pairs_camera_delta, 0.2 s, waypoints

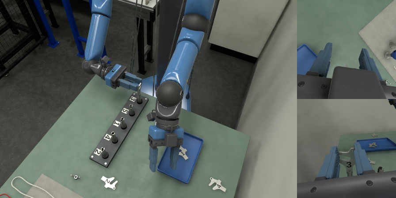R -48 -60 946, 89 37 -26, -44 67 -60, 31. L 44 203 713, -7 98 18, -94 -1 -34, 57. Base. Camera 869, 0 -58 -82

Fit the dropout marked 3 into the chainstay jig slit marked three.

R: position x=+0 y=+1 z=+2 rotation rx=-0.3 ry=-0.7 rz=+0.1 grip=-31 | L: position x=-1 y=+0 z=+0 rotation rx=+0.2 ry=+0.0 rz=+0.0 | base forward=+0 left=+0 turn_left=+0.0
